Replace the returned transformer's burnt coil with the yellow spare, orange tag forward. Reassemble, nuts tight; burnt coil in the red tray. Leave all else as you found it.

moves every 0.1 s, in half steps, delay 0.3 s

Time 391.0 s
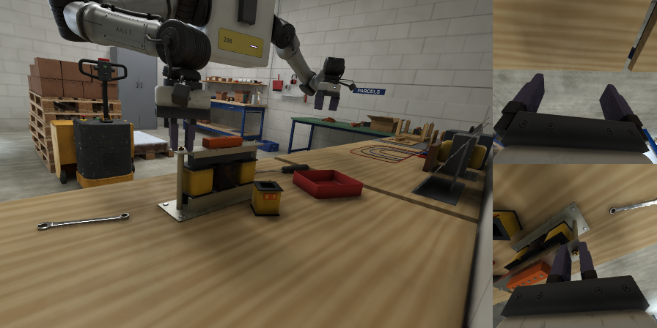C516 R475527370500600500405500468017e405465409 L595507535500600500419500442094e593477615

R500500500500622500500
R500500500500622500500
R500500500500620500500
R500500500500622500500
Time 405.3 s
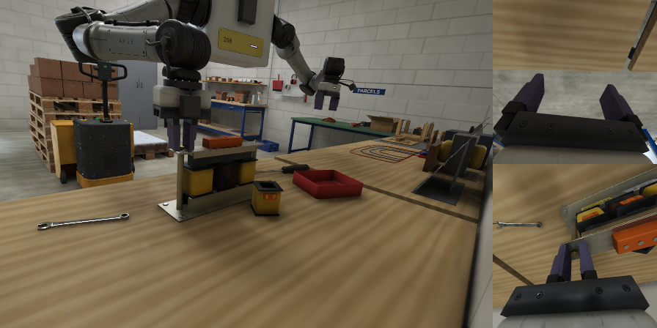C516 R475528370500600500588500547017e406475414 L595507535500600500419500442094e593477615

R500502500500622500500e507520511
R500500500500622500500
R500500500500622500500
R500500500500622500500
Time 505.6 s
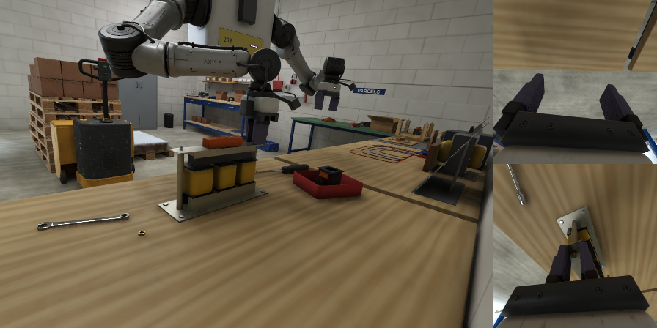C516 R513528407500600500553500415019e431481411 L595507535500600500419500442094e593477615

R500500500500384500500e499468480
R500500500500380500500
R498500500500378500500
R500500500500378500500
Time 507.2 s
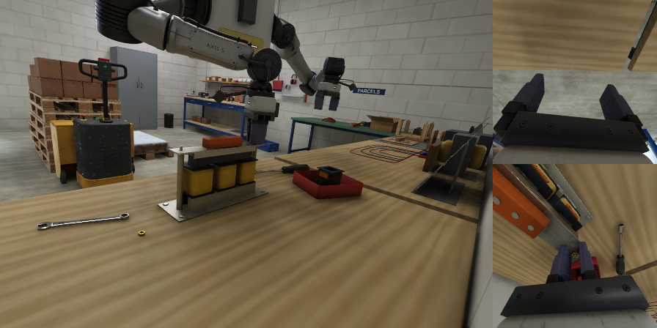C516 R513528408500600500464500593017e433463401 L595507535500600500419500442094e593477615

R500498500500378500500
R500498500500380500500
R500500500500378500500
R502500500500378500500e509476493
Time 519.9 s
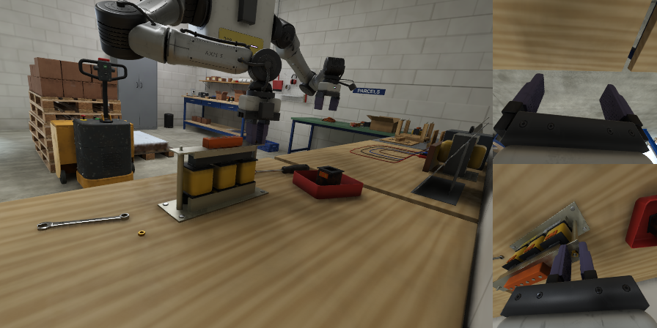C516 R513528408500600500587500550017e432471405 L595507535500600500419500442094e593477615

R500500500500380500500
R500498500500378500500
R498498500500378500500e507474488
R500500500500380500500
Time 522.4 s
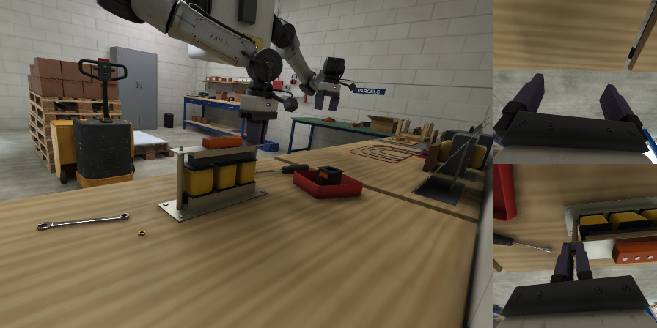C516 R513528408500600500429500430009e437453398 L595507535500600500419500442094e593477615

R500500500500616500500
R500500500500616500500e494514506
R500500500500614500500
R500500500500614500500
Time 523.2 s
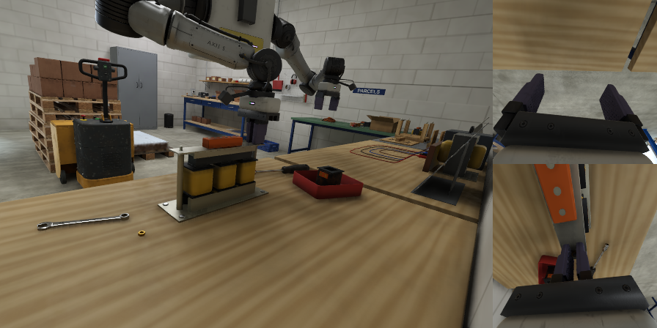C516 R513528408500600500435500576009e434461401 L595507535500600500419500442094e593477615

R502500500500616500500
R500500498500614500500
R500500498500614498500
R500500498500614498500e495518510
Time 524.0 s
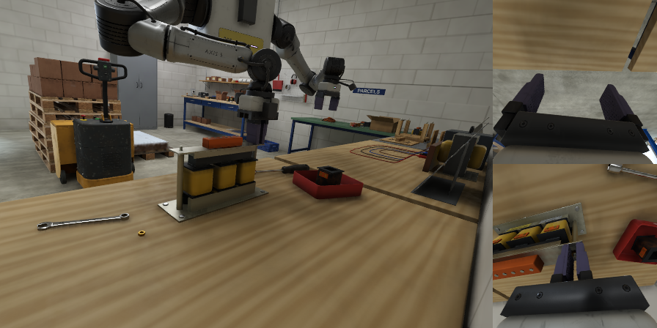C516 R513528408500600500581500559009e432470405 L595507535500600500419500442094e593477615

R500500498500614500500
R500500498500614500500
R500500498500616500500
R500500498500608500510e499522514
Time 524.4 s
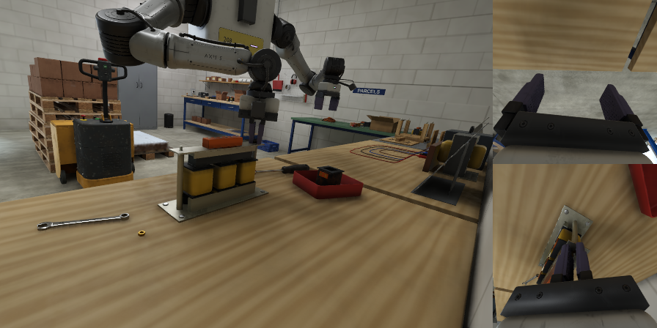C516 R513528408500600500598500481009e431475407 L595507535500600500419500442094e593477615

R500500498500568500500
R500500498500526500500
hold
R500500502500500500500
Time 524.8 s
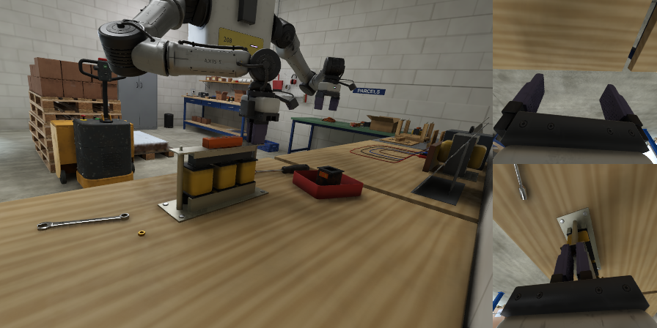C516 R513528408500600500554500416009e431480410 L595507535500600500419500442094e593477615

hold
hold
hold
R500488500500498500507
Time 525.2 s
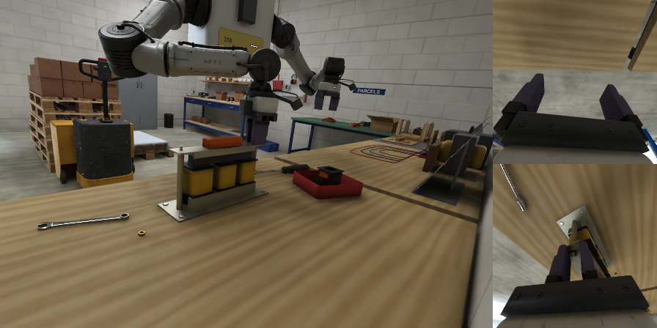C516 R513528408500600500543500410019e431481411 L595507535500600500419500442094e593477615

R498474498500494498500
R489458483494474496500
R476452466488454495500
R458456441480436493500
R447466422472426492500
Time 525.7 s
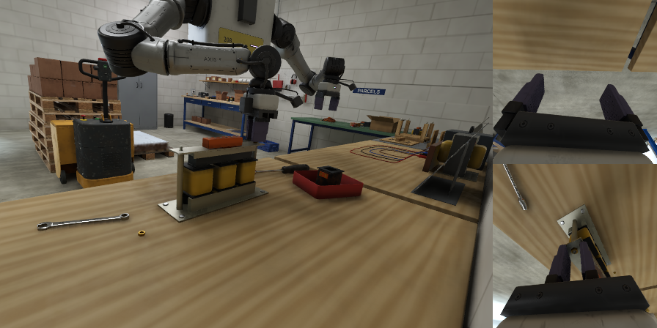C516 R513526408501600500545500411023e431480410 L595507535500600500419500442094e593477615

R438474411466420498500
R436480409464418503500e426444497
R436486409469420512500e436444497
R434490409476422520500
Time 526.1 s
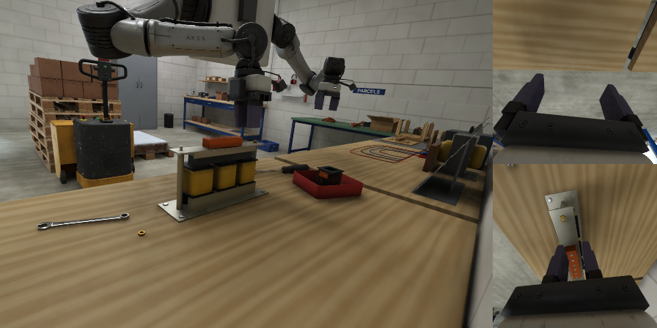C516 R505517396508599488577486438026e420471407 L595507535500600500419500442094e593477615

R434496411486420525500
R432502415496420530500
R432514419508420531500
R433526421518420529500
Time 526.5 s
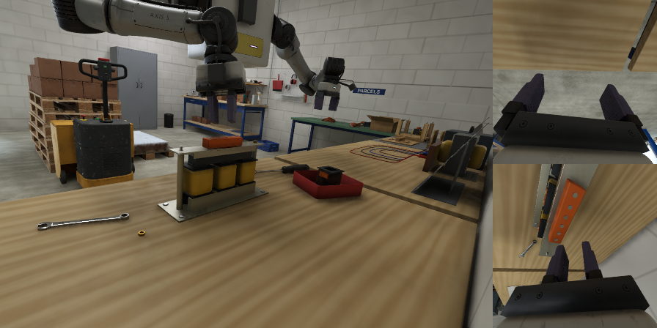C516 R491514377512595473599485494026e406460407 L594507535500600500419500442094e593477615

R439544427526418524500
R446558436529420520500
R454576447521434514500
R465586455512452505500
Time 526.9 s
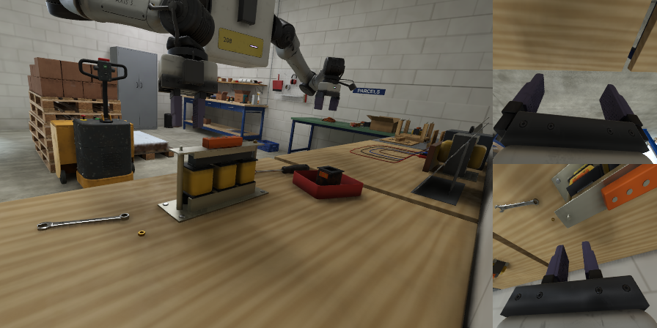C516 R477516360506598483587503549026e404455406 L595507535500600500419500442094e593477615

R472598468504474502500
R481602479
R491598487e548542505
R496586494
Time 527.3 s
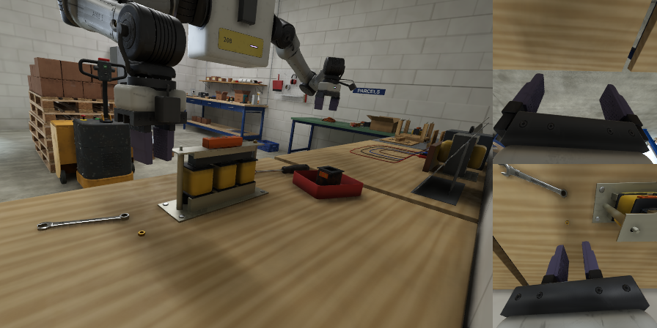C516 R467531348501600500555500583026e413460404 L595507535500600500419500442094e593477615

R500564496
R500542500
R500520500
hold
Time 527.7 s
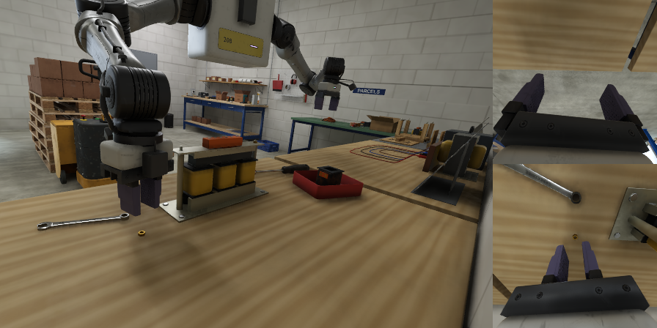C516 R464550345500600500552500585026e423469405 L595507535500600500419500442094e593477615

hold
hold
hold
R502512500
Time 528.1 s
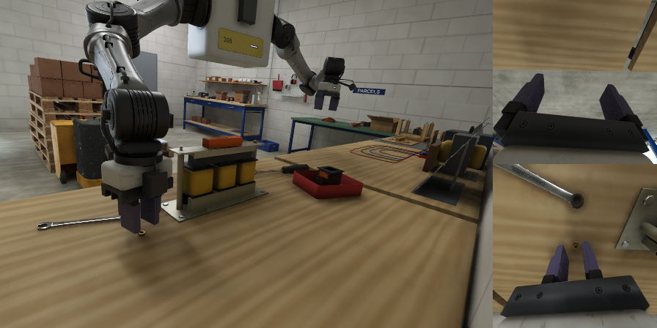C516 R464556345500600500552500585026e426472406 L595507535500600500419500442094e593477615

R502524502500498500500
R502528502
R502522502
R500512500
hold
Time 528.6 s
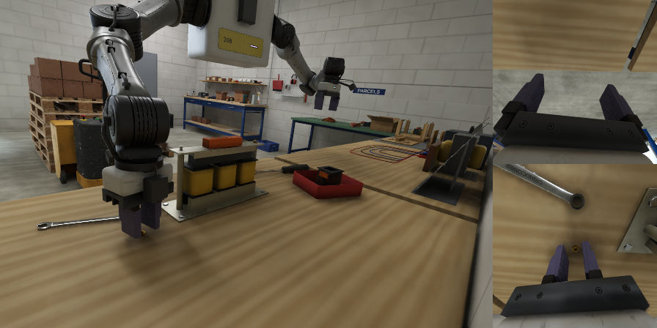C516 R465559345500600500551500586026e428473407 L595507535500600500419500442094e593477615

R500502500500500500474
hold
hold
hold
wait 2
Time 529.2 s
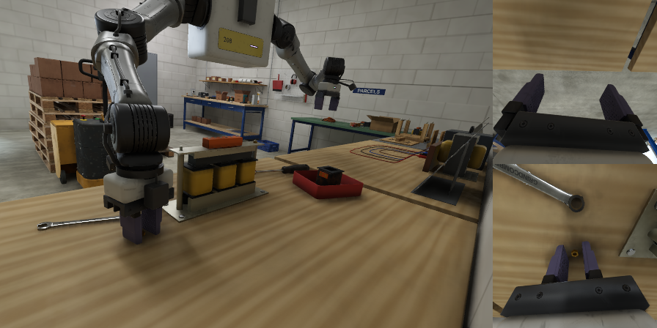C516 R465561345500600500551500586026e430475407 L595507535500600500419500442094e593477615

hold
hold
hold
hold
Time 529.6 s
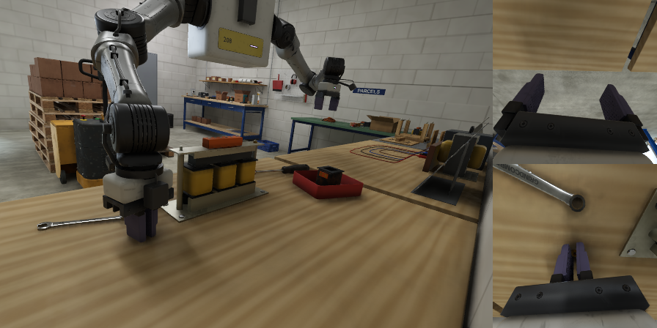C516 R465561345500600500551500586009e431475407 L595507535500600500419500442094e593477615

R500490500498494500500
R500478500496482500500
R500464498490456499500
R498456496482432501500
R500450496474416504500e434458495
R502446498467406508500
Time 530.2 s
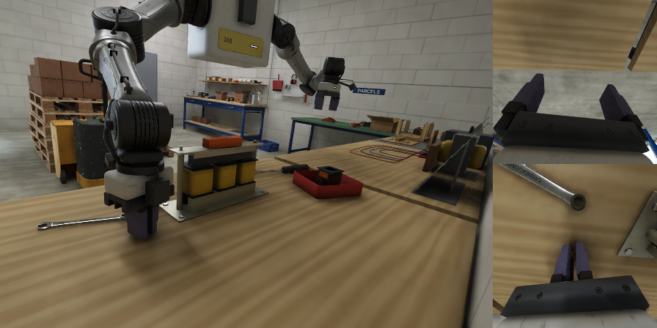C516 R465559345500600499546501589009e428474407 L595507535500600500419500442094e593477615

R504444498465404514500
R502444500469404518500
R504442504476402522500
R505444508484404529500
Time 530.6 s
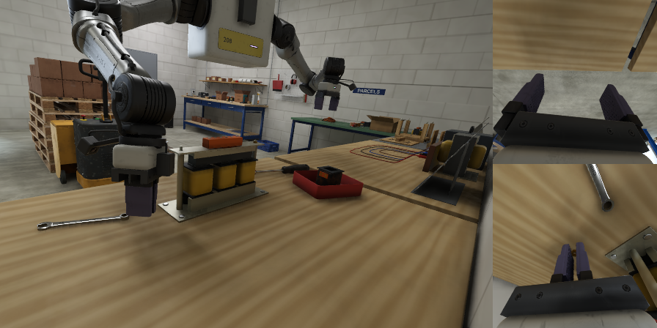C516 R465549344503598481491519598009e415466406 L595507535500600500419500442094e593477615

R507444513496402532500
R507448519508402533500e491456491
R506450525518404529500
R508454531526404528500
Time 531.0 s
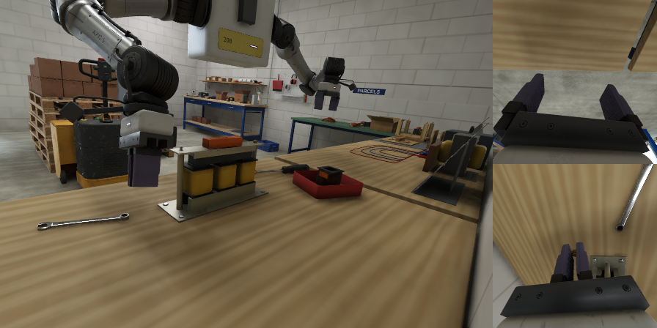C516 R466537345506594467428527563009e406458406 L595507535500600500419500442094e593477615

R511460539530402524500
R515464545529404518500
R520466556523416512500
R524472564516434507500
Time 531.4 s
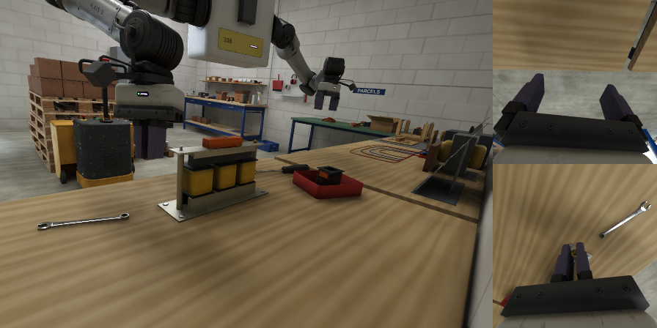C516 R467527350504598481400505502009e405450405 L594507535500600500419500442094e593477615

R525494566508462503500
R524516562
R515528541
R507526517
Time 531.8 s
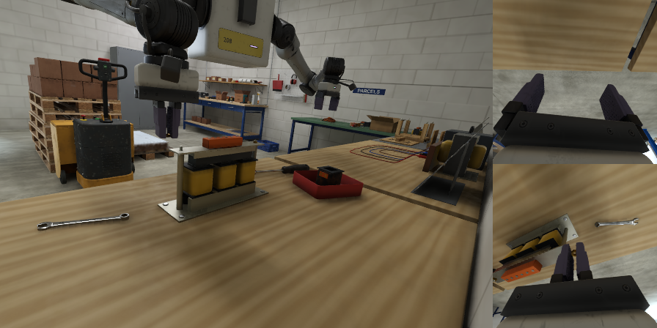C516 R471519361501600499416500445009e406447404 L595507535500600500419500442094e593477615

R500516500500500500500
R500506498
hold
R500500500
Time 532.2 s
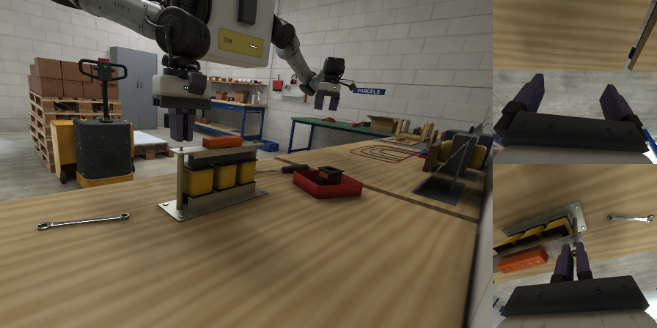C516 R474523370500600500420500440009e406449404 L595507535500600500419500442094e593477615

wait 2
R500506500
R500510500
R500512500
R500508500
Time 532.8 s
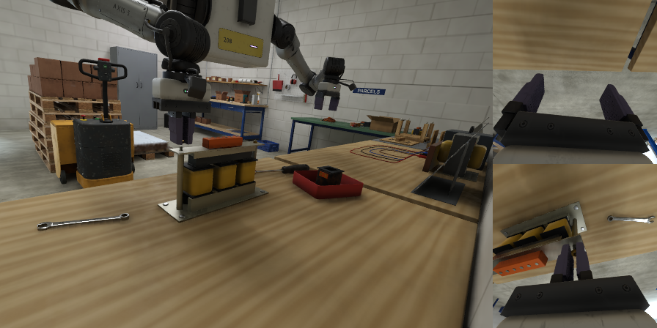C516 R474524370500600500420500440009e406450404 L595507535500600500419500442094e593477615

R500506500
R500506500e506496496
hold
hold
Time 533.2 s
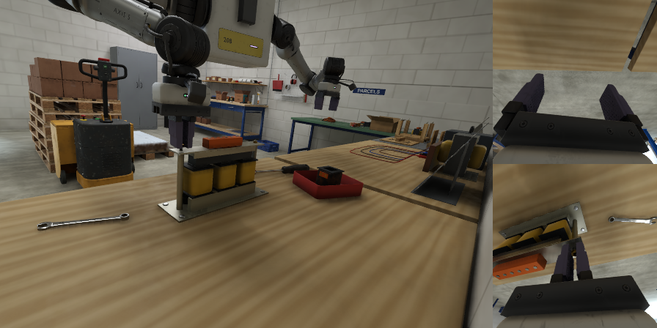C516 R474526370500600500420500440009e406451404 L595507535500600500419500442094e593477615

hold
R500502500
R500496498
R500490498
R500488498
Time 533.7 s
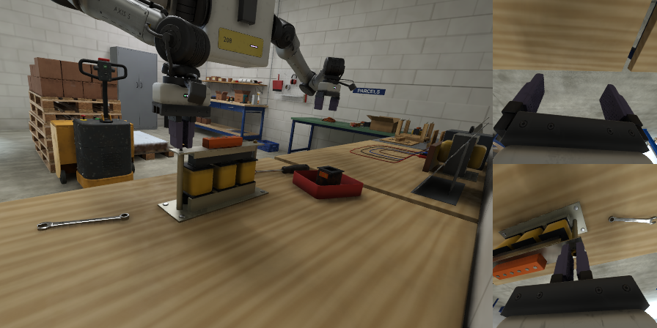C516 R474526370500600500420500440009e407450404 L595507535500600500419500442094e593477615

R500492500
hold
hold
hold
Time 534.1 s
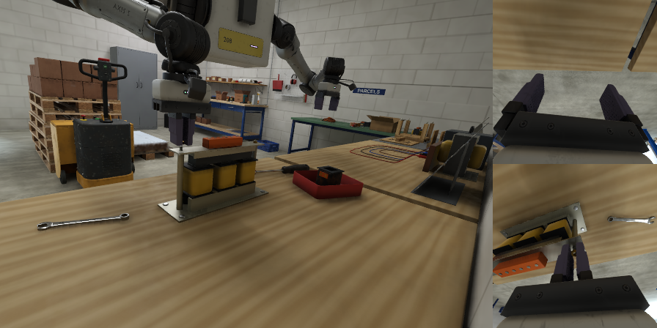C516 R474525369500600500420500440009e406449404 L595507535500600500419500442094e593477615

hold
R500504502
R500510502
R500512502
R500510500
R500506500
R500506500
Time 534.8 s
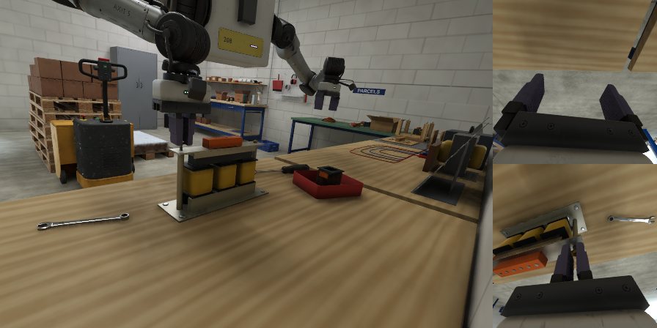C516 R474525370500600500420500440009e406449404 L595507535500600500419500442094e593477615

hold
hold
R502502500500548500500
R502502500500598500500
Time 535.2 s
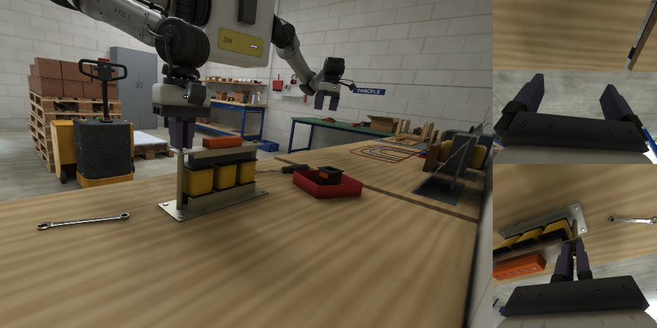C516 R474527370500600500420500440009e407450404 L595507535500600500419500442094e593477615

R502502500500620500500
R500502500500622500500e502506500
R500502500500622500500
R500502500500622500500
